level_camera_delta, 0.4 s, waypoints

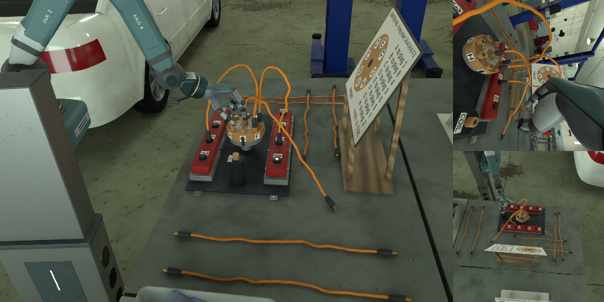R -8 576 1058, 50 80 -32, 71 -17 68, 16, tips 15 25 124, 15 69 125, 6 43 74. Base. Camera 1660, -4 55 84, 100 7 0

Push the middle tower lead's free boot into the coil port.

R605559423509524505501t500500500i500500500m500500499
